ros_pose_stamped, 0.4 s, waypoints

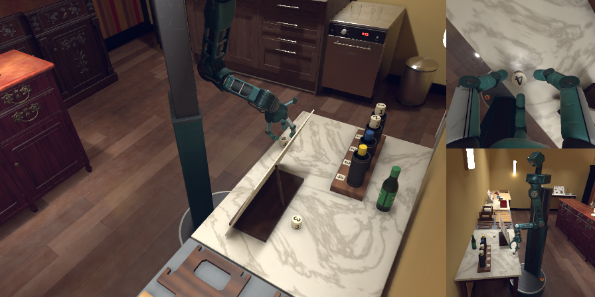R 271 -61 70, 33 -5 -94, -37 -92 -8, 54, tips 0 -35 152, 30 18 152, -31 18 153. Base. Camera -140 -1142 946, 10 76 -64, 98 -19 -7
pose: {position: {x: 0.2710, y: -0.0610, z: 0.0696}, orientation: {x: -0.967, y: 0.195, z: -0.166, w: 0.009}}
gripper: {position: 0.0536}
thumb: {thumb_x: 0.0000, thumb_y: -0.0349, thumb_z: 0.1523}
index: {index_x: 0.0304, index_y: 0.0176, index_z: 0.1523}
middle: {middle_x: -0.0306, middle_y: 0.0177, middle_z: 0.1528}
base: {forward: 0.0000, left: 0.0000, turn_left: 0.000}

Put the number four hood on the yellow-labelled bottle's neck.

pose: {position: {x: 0.2705, y: -0.0616, z: 0.0493}, orientation: {x: -0.967, y: 0.195, z: -0.166, w: 0.009}}
gripper: {position: 0.0477}
thumb: {thumb_x: 0.0000, thumb_y: -0.0329, thumb_z: 0.1523}
index: {index_x: 0.0274, index_y: 0.0156, index_z: 0.1523}
middle: {middle_x: -0.0266, middle_y: 0.0157, middle_z: 0.1518}
base: {forward: -0.0001, left: 0.0000, turn_left: 0.000}
